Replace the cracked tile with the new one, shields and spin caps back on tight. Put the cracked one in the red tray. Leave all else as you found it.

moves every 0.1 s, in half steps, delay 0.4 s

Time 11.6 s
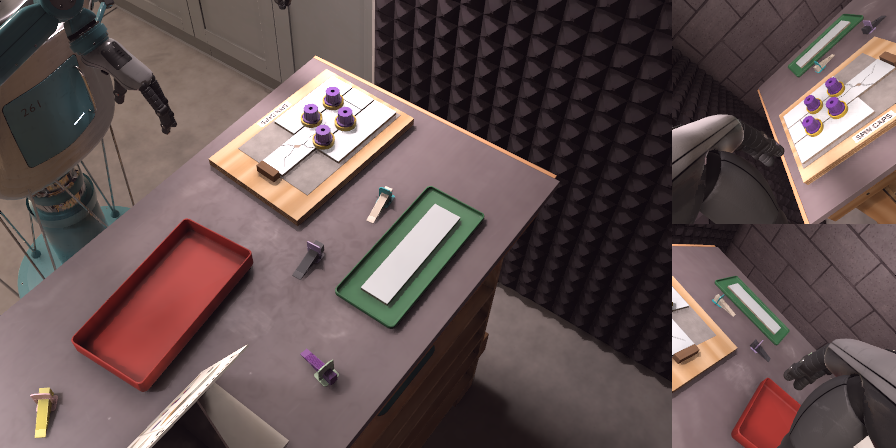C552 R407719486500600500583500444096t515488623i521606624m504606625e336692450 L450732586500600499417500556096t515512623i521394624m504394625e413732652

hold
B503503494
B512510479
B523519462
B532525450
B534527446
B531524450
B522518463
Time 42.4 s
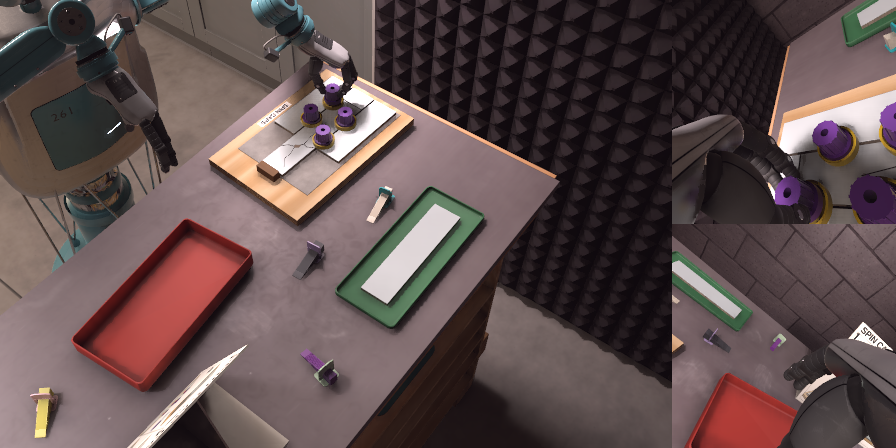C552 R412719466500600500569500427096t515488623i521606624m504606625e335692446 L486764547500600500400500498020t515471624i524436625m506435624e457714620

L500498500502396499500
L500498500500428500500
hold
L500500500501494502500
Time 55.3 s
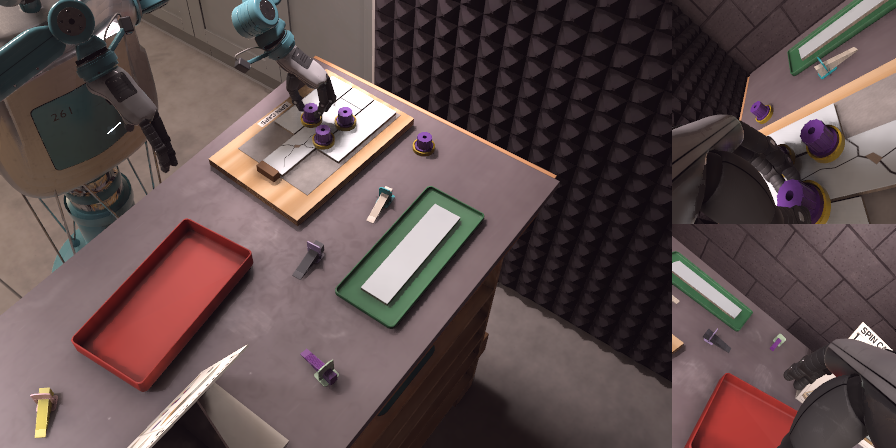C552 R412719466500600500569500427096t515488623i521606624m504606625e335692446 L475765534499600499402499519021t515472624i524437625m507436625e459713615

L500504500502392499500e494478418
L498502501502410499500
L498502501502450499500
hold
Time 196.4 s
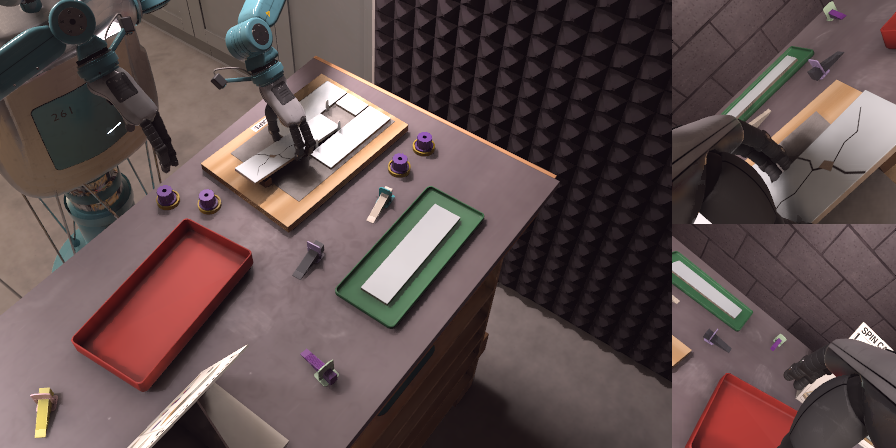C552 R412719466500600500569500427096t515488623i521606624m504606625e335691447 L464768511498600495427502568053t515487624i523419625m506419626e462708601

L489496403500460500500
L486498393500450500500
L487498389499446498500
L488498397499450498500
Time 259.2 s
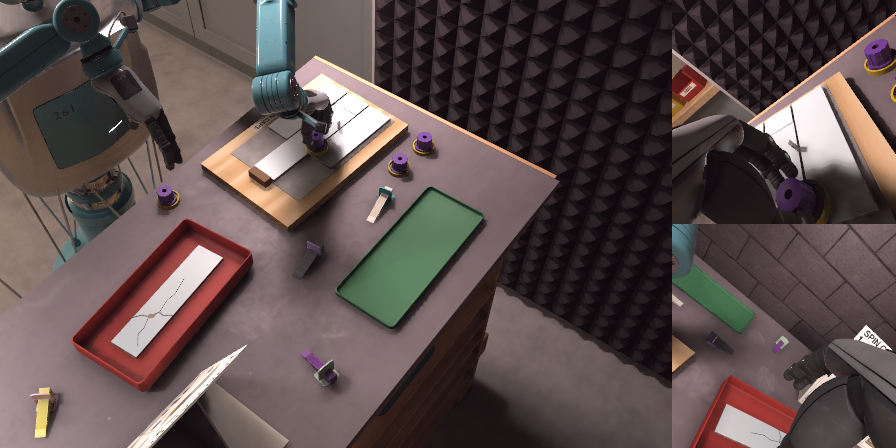C552 R414719467500600500569500428096t515488623i521606624m504606625e337691447 L478766514500600499468500405032t515477624i524430625m506430625e455703558

Lt500495500i500504500m500504500
hold
Lt500496500i500504500m500504500
Lt500499500i499500500m500500501
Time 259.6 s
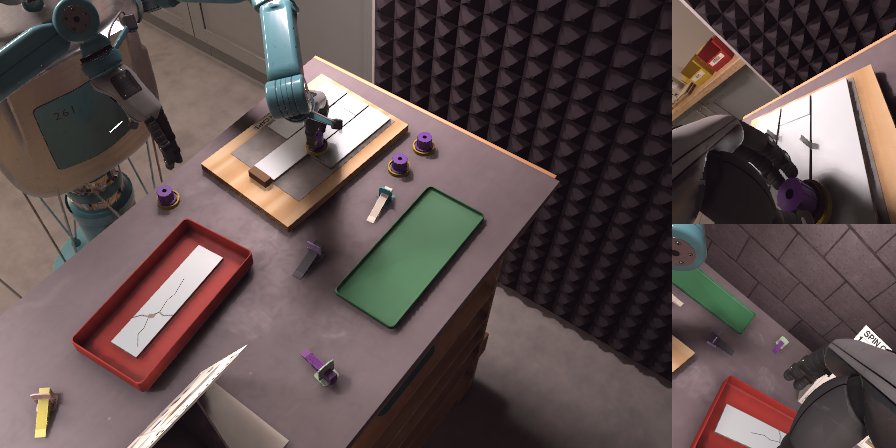C552 R414719467500600500569500428096t515488623i521606624m504606625e337691447 L478765514500600500481500402032t515477624i524430625m506430625e455704556

Lt501487496i499505498m500505498
Lt502475491i498511496m499511495
Lt503469488i498514496m499513494
L501500502500502500500t503471489
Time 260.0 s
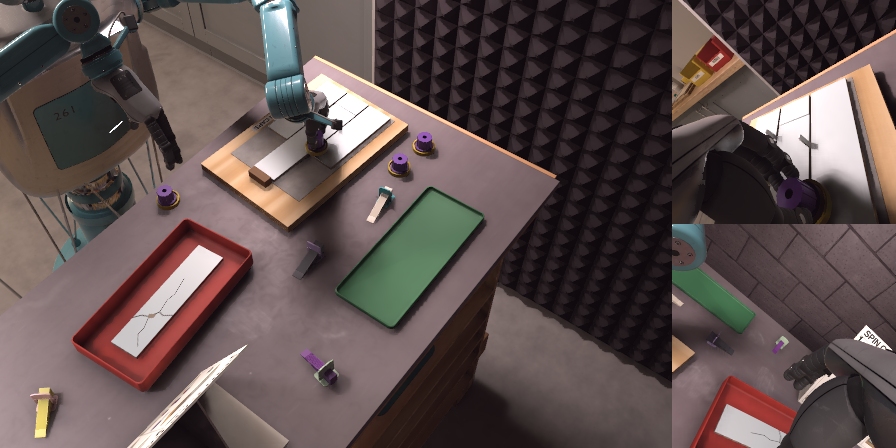C552 R414719467500600500569500428096t515488623i521606624m504606625e337691447 L478766514500600500481500402024t515473624i523434625m506434625e455704556

L501500502500524500500t503471489i499514496m500513495
L502500501500552500500t503473490m500512496
L502500501500578500500t502475491i499512496m500510496
L502500501498598501500t502478492i498510497m500509496e511468559
L502500501498606501500t502480494i498508498m500507497
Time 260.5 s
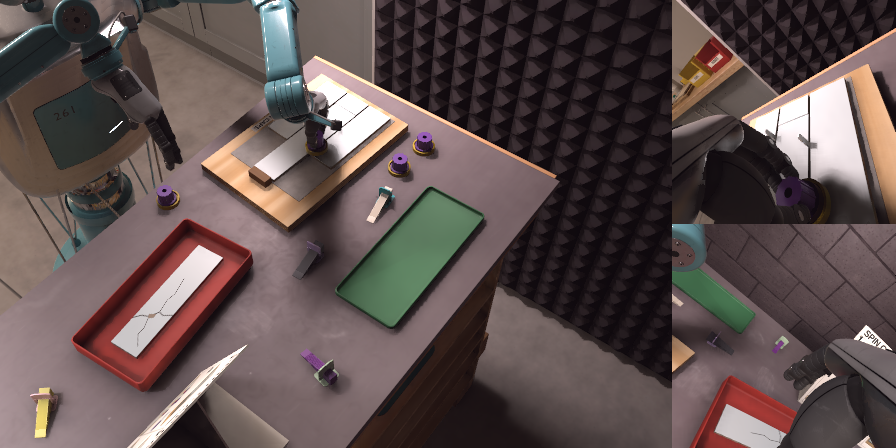C552 R414719467500600500569500428096t515488623i521606624m504606625e337691447 L478766514500600500474500403021t515471624i523435625m505436624e455703557

L502500501500608500500t502482495m500506498
L502500499500608500500t501483495i499507498
L502500499498610501500t501484495m501505498e514506598
L502500499498610501500t500484495e514526606
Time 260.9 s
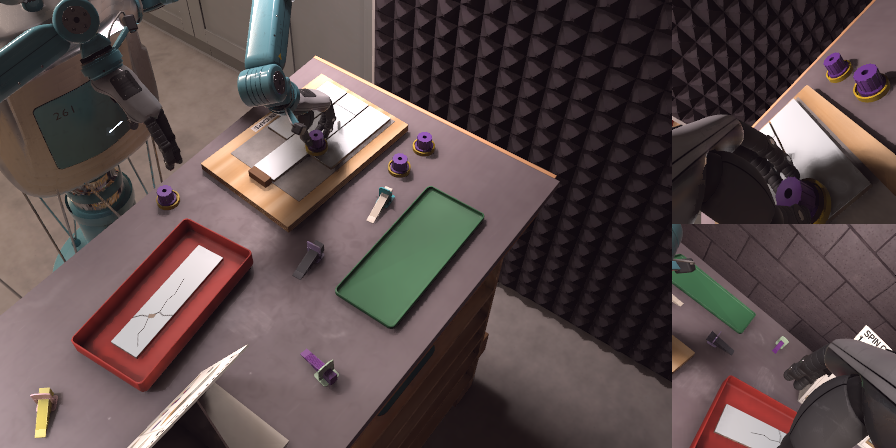C552 R414719467500600500569500428096t515488623i521606624m504606625e337691447 L478766514500600500426500432021t515472624i524435625m506436624e456699565

L502500499500610500500t500483495
L502500499500608500500t501482495i499508498m500506498
L502500499499608502500t501481494m499507497
L500502500499600502500
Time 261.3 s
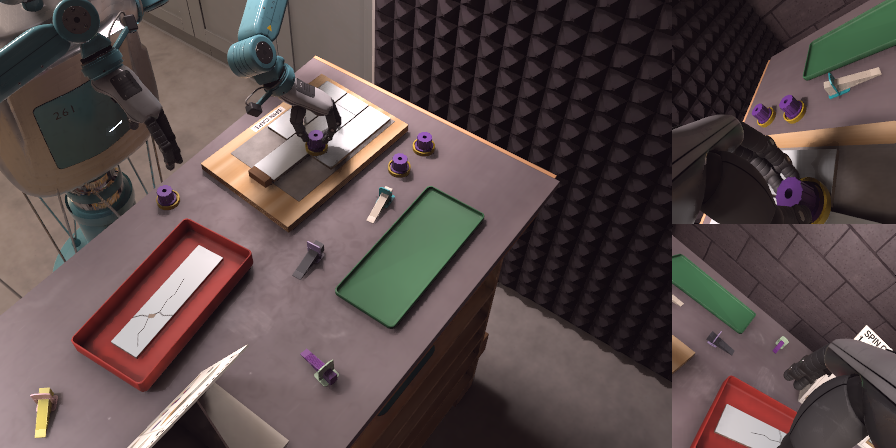C552 R414719467500600500569500428096t515488623i521606624m504606625e337691447 L478766514500600500400500506022t516472624i523435625m506436625e460698584

L500500500498590501500
L500500500498586501500i499509497
L501500498500584500500
Re500500500 L501500498500584500500e510538485
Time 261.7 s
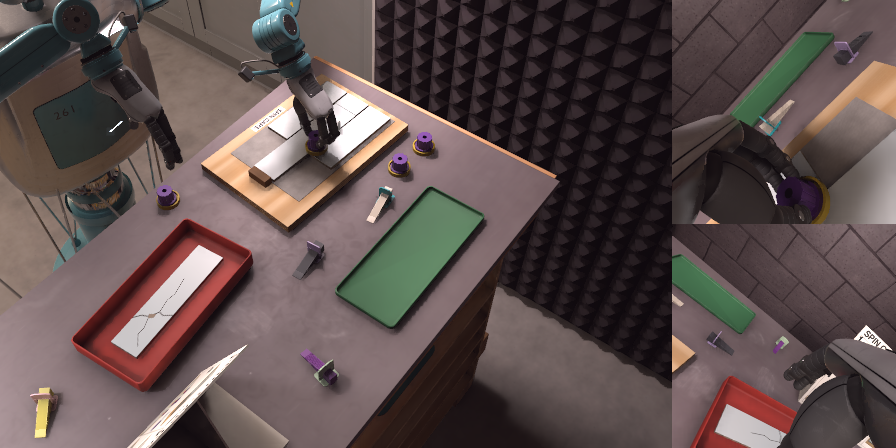C552 R414719467500600500569500428096t515488623i521606624m504606625e337691447 L478766514499600501434499575021t516472624i524435625m506436625e461707604

L500500500500590500500t501480493i498510497e514548471
L500502500500596500500t501479493
L500500500500604500500m500508497
L500500500500608500500t500478493i499511497
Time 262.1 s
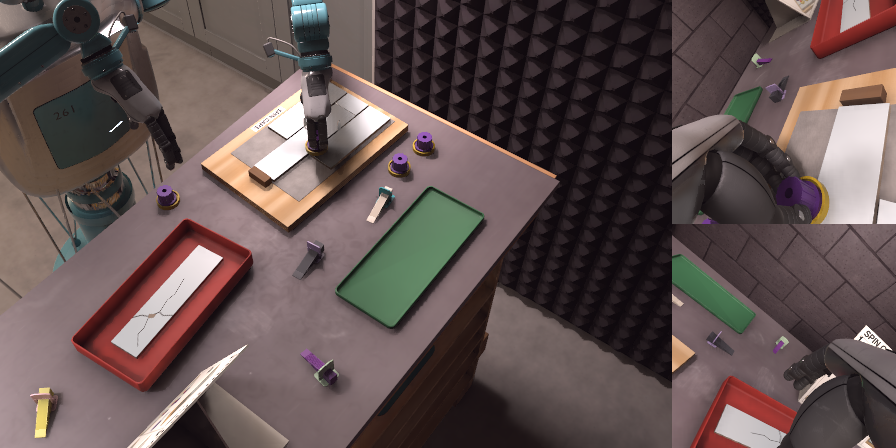C552 R414719467500600500569500428096t515488623i521606624m504606625e337691447 L478766514500600501491499600021t516472624i524435625m506436624e462712608

L499500498500608500500
L498500499502608499500e496500380
L498500501502610499500t500480493e484488375
L498500501502610499500
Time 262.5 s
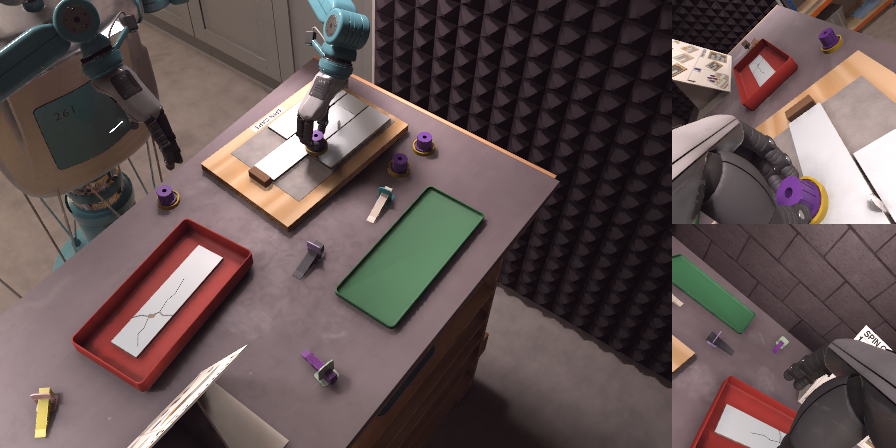C552 R414719467500600500569500428096t515488623i521606624m504606625e337691447 L478766514500600500567500575021t516471624i523434625m506436624e465721593

L498500501504598499500t498482494i498510497m501507498e467488389
L496500501504578499500t494483494m501505498e467472416
L497500503503564497500e469458436
L500500506503560497500t487483494m501502499e468458447
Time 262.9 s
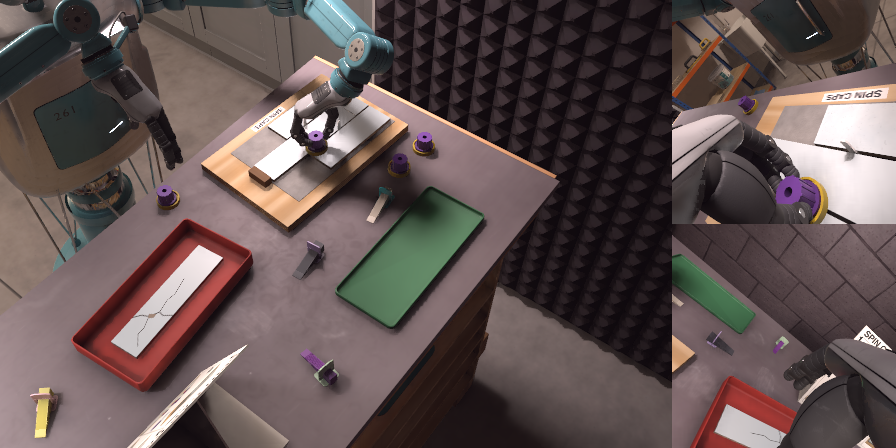C552 R414719467500600500569500428096t515488623i521606624m504606625e337691447 L478766514500600498599501515020t519470624i524434625m505436624e464720574

L502500506503544497500e475470464
L502498508504522499500t484482494i500511497
Lt483481494
hold
